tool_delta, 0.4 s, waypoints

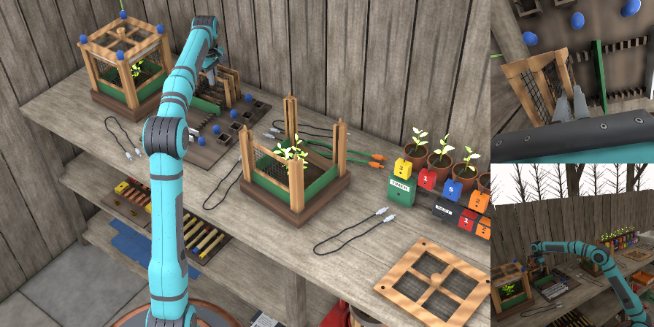R -234 1337 1874, 0 100 0, -58 0 -81, 7. Base. Camera 2298, -6 69 73, 100 9 0

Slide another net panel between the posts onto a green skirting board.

R500500468500500500493 B500500500
